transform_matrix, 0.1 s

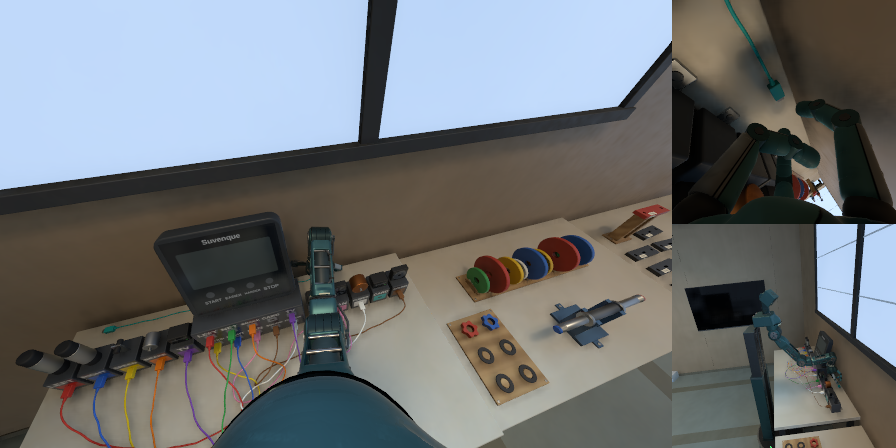R 595 -54 66, 38 -31 -87, 61 -62 49, 37, tips 0 30 106, 22 13 153, -22 13 153. Base. Head -8 45. Camera 111 -11 802, 70 -10 -71, -14 -99 0
matrix: 0.694 0.614 0.377 0.595 0.719 -0.623 -0.310 -0.054 0.044 0.485 -0.873 0.066; gripper: 0.037; thumb: 0.000 0.030 0.106; index: 0.022 0.013 0.153; middle: -0.022 0.013 0.153
base: 0.000 0.000 0.000
head: -0.145 0.790

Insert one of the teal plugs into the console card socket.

matrix: 0.688 0.648 0.327 0.594 0.726 -0.615 -0.307 -0.040 0.002 0.449 -0.894 0.040; thumb: 0.000 0.029 0.106; index: 0.022 0.012 0.153; middle: -0.023 0.013 0.153
